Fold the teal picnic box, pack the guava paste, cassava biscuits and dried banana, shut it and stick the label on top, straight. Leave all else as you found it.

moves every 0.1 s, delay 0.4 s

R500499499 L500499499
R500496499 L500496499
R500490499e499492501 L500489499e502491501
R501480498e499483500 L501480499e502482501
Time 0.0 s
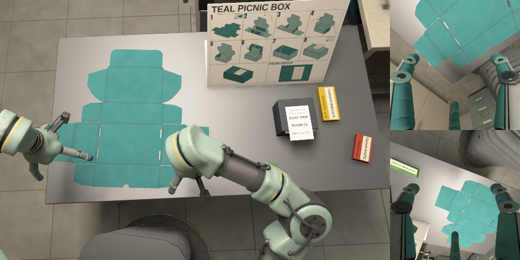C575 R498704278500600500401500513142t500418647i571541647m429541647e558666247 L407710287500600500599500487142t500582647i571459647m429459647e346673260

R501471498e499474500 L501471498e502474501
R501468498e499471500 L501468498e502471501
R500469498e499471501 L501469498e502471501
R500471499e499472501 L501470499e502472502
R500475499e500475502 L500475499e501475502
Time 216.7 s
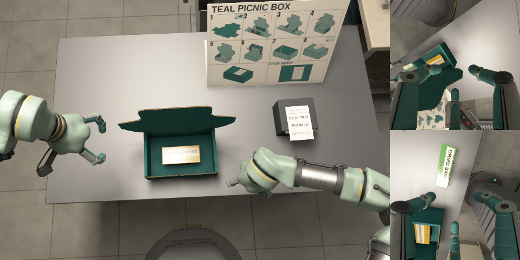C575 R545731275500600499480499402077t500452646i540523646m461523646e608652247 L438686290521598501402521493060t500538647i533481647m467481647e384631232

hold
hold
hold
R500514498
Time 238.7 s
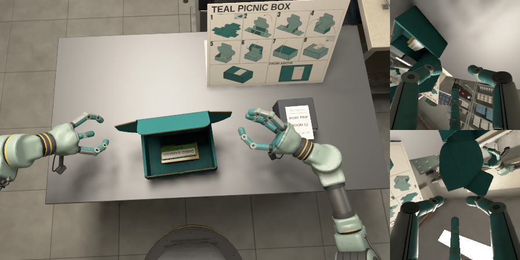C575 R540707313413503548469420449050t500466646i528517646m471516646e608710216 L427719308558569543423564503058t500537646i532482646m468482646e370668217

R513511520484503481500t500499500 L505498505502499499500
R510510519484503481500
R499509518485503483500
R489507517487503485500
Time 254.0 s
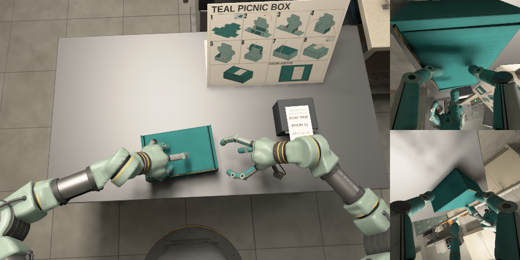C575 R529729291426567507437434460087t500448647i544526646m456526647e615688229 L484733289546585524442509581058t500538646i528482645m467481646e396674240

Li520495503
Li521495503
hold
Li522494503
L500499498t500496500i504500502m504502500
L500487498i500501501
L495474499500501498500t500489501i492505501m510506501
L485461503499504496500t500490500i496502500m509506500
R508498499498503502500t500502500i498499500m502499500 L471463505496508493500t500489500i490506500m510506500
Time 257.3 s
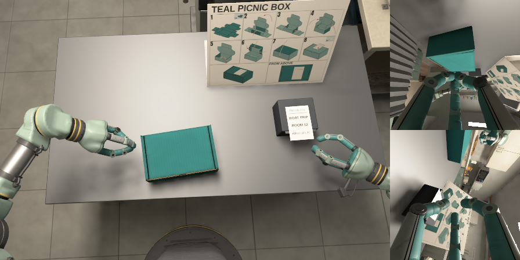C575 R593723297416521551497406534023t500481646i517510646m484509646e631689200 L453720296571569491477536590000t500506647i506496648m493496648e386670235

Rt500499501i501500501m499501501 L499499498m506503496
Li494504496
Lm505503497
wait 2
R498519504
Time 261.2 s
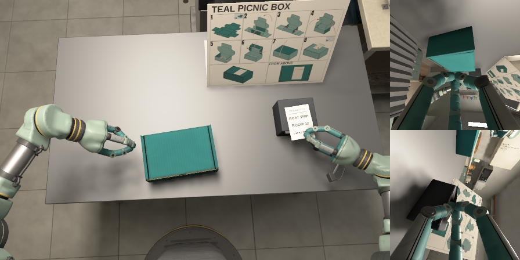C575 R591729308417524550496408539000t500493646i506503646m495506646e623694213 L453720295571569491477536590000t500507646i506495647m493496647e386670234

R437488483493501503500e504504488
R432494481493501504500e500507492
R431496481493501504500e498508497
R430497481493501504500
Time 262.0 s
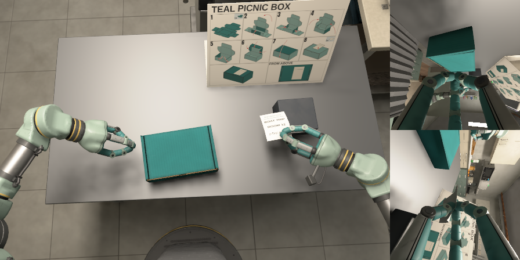C575 R561715302417527548502415552000t500493646i506503646m495506646e629689206 L453720295571569491477536590000t500507646i506495647m493496647e386670235

R445497485494501503500
R459497488495501503500
R470497491
R475498492497500502500
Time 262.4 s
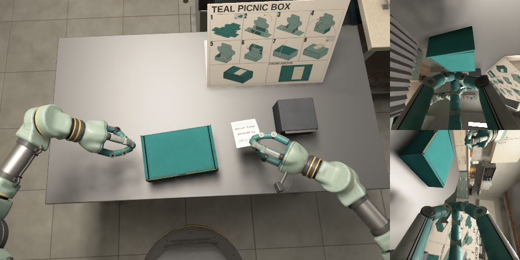C575 R539715296416528547506419559000t500493646i506503646m495506646e627689211 L453720295571569491477536590000t500507646i506495647m493496647e386670235

R475497492
R475498492497500501500e493477528
R474497492497500501500
R474498492497501501500
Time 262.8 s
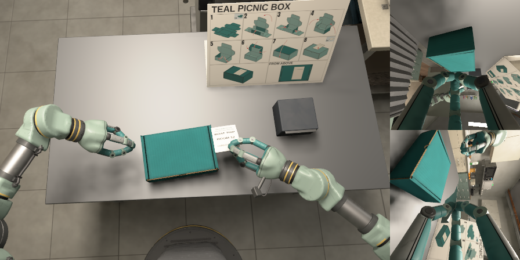C575 R526715293416528546509423563000t500493646i506503646m495506646e625686217 L453720295571569491477536590000t500507646i506495647m493496647e386670235

R474499492497501501500
R473500492497501501500
R469499491496501501500e478484530
R457498487495501502500e470490534
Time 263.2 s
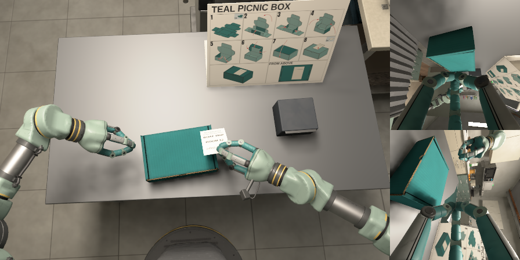C575 R517714291415527545510425565000t500493646i506503646m495506646e623676226 L452720295571569491477536590000t500507646i506495647m493496647e386670234

R451499486494501502500e466497534 L500498498
R462500489
R479500493t500507497i489495493
hold
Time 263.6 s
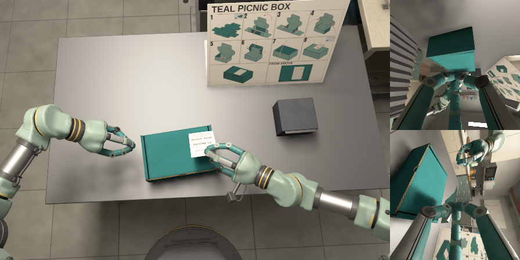C575 R508714289415527545512427568000t500493646i506503646m495506646e617668236 L452720295571569491477536590000t500507646i506495647m493496647e386670234

Ri491495494
hold
hold
R500501501500499500500 L511501503
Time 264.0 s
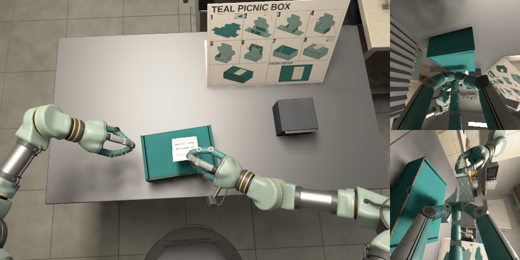C575 R498714287415528545514430570000t500493647i506503646m495506646e610668243 L452720295572569491477536590000t500507646i506495647m493496647e386670234

R499503505500498500500 L526504510
R499506508i490495494e499515497 L540507516
R500506510500497500500e498518496 L547508519
R500507509 L549509520
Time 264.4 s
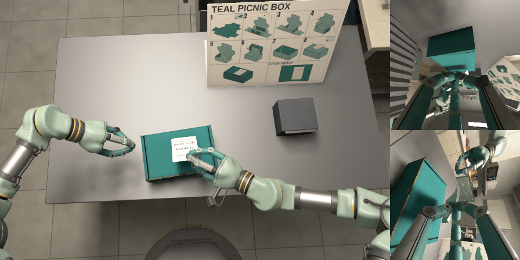C575 R499714286415528544514430570000t500493647i506503646m495506646e610668243 L453720296571569491477536590000t500507646i506495647m493496647e386670235

R500507509500497500500 L548508519
R500505506 L538506514
L523503508
R499500500
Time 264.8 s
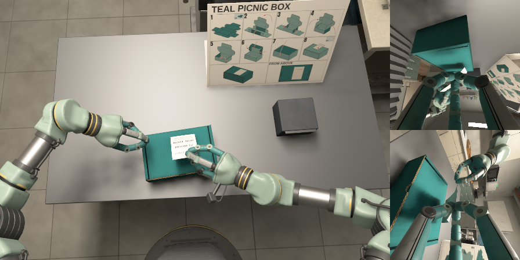C575 R498717290414528542511430571000t500493647i506503646m495506646e610673242 L466723302571569490477536590000t500507646i506495647m493496647e397672242

hold
hold
hold
R500504499 L514501500
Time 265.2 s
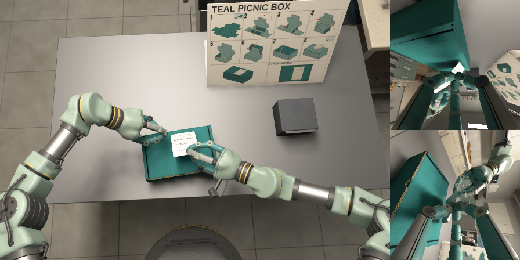C575 R499718291413528540510430571000t500493647i506503646m495506646e610675241 L476725306571569491477536590000t500507646i506495647m493496647e406673246

R501510498501500500500 L529504502
R501514496 L542507503
R502515493502500500500 L544507503
R502515492 L533505501
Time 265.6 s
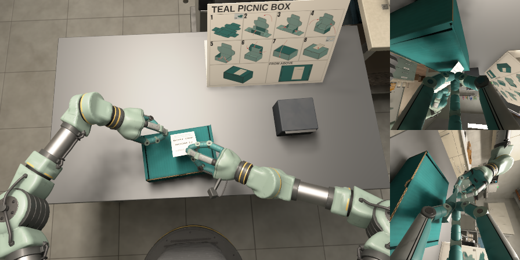C575 R498719291413528540510430571000t500493647i506503646m495506646e609676241 L476725306571569491477536590000t500507646i506495647m493496647e406673247

R501515491502500500500
R500515491502500500500
R500514492502500501500
R500510493
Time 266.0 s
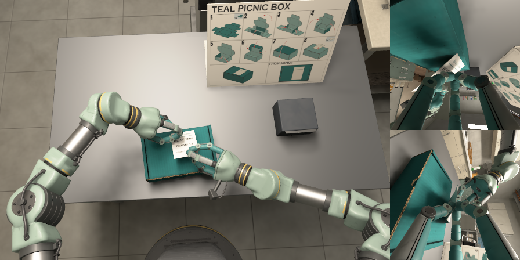C575 R499724290413528541510429570000t500493647i506503646m495506646e610682238 L490727307571569491477536590000t500507646i506495647m493496647e416675250

hold
R500501498 L500498499
hold
hold
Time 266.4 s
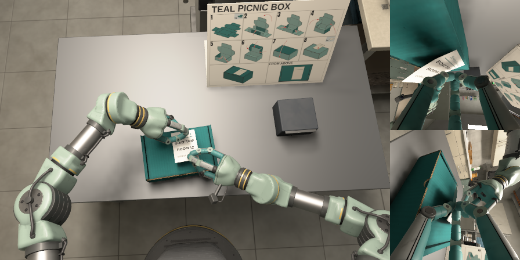C575 R499729288413526541511428569000t500493647i506503646m495506646e610689234 L491728307571569491477536590000t500507646i506495647m493496647e417675250

hold
R498498497 L500502497
R498498495500501500500 L500505496t500496498
R498498494 L501509495
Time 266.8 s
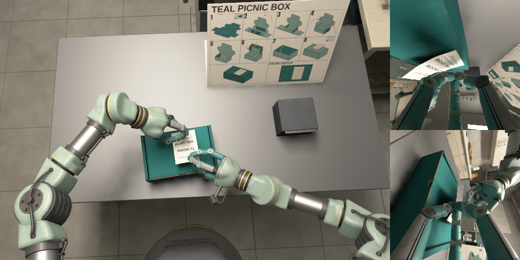C575 R499729288413526541511428568000t500493647i506503646m495506646e610690233 L491728307571569491477536590000t500507646i506495647m493496647e417675250

R499498494500502500500 L501509495
Rt500506497i489495493 L500506496
hold
Rt500507497i490495495
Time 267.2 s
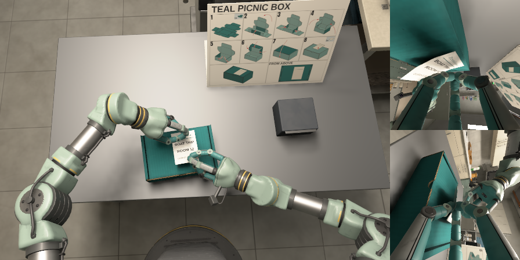C575 R499729287413526542511428568000t500493647i506503646m495506646e610689234 L491729307571569491477536590000t500507646i506495647m493496647e417676250

hold
hold
Ri490495494 L500503498
Ri490495493 L500508497
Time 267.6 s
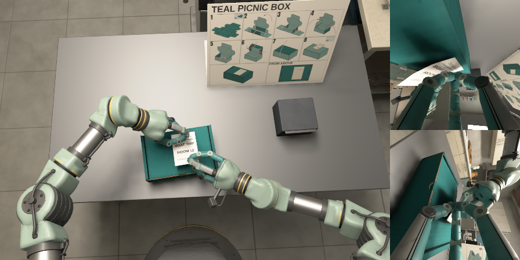C575 R499729286413526543512428568000t500493647i506503646m495506646e610689234 L491731307571569491477536591000t500507646i506495647m493496647e417677250

L500512496
L500512496
L500509497
L500503497
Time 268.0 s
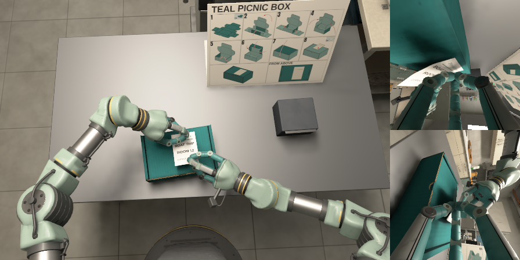C575 R499729286413526543512428568000t500493647i506503646m495505646e610689234 L491732306571569491477536590000t500507646i506495647m493496647e418678249

L500496497t500486492i481511486m518511487
L500489495t500475484i469519472m531518473
R499499500 L501487490t500470477i463522461m536522463
R499498501 L501490485i464522463
